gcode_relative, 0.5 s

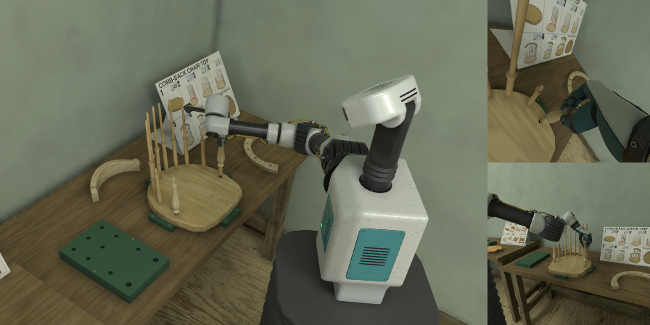R 320 -685 194, -12 3 -99, -19 -98 0, 7, tips 15 31 124, 24 51 125, 5 54 125, -11 43 56, -22 42 51. Base. Camera 348 838 1244, -6 -80 -60, -99 -1 12

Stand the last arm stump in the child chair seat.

G91 G1 X-1.0 Y0.4 Z-12.5 A0.4 B0.4 C0.0 S0.0
